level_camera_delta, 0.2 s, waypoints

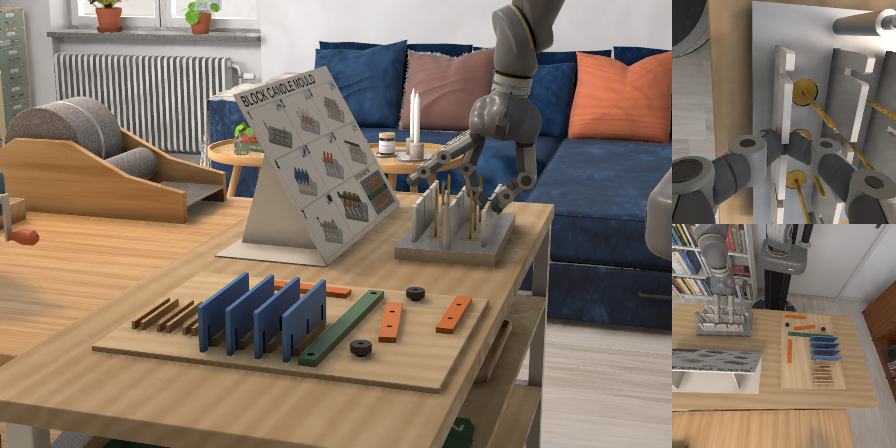R 251 399 1667, -14 99 5, -95 -15 27, 0, tips 0 -13 175, 30 127 155, 0 9 177, -30 126 155. Camera 1264, 0 26 97, 100 1 0

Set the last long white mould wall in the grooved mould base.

R500500500500500500500t500499500i500501500m500501500r500501500
